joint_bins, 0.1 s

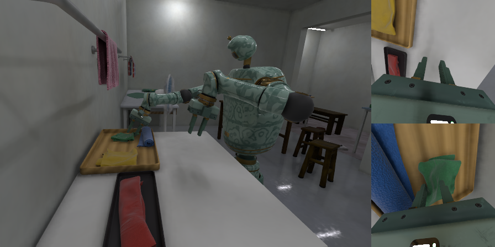R joints 79 1 -67 48 66 -84 -22, 703 -41 39, 47 2 -88, 88 1 47, 32. L joints 84 72 -66 126 117 -107 -4, 445 309 152, 26 -7 -96, -96 -1 -26, 31. Torso joints 298. Base. Camera 661 1030 386, -23 -94 -26, -97 22 6

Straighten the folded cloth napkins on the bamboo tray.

128 130 128 134 129 124 132 73 128 128 128 128 128 128 128 71 128 128 128 128
